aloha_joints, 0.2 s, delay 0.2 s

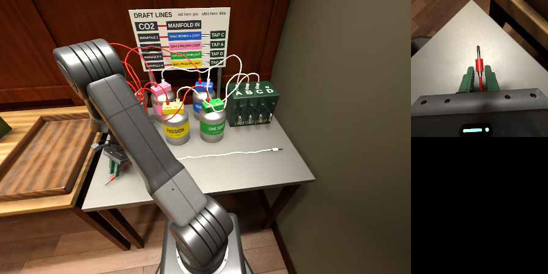R joints -44 52 81 35 58 57, 373 383 29, -41 28 -87, 56 83 0, 20. Torso joints 403. Base. Head -2 45. Camera -88 -1 697, 71 -3 -71, -4 -100 0
[-0.773, 0.916, 1.412, 0.611, 1.019, 0.991, 0.18, 0.403, 0.000, 0.000, 0.000, -0.043, 0.786]

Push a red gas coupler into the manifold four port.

[-0.789, 0.940, 1.417, 0.628, 0.988, 0.982, 0.18, 0.403, 0.000, 0.000, 0.000, -0.043, 0.786]
